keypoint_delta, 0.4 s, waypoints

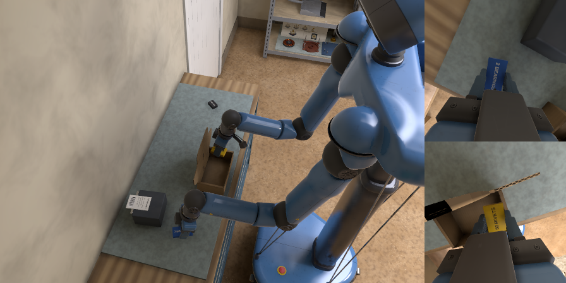R 34 1221 933, -19 98 9, 41 -1 91, 41. L -108 1259 573, -23 97 -3, -13 0 99, 40. Base. Camera 1336, 0 78 62, 100 0 0

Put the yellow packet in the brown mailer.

R488552463499496492477498490 L500500500501499496500499505 B500500500
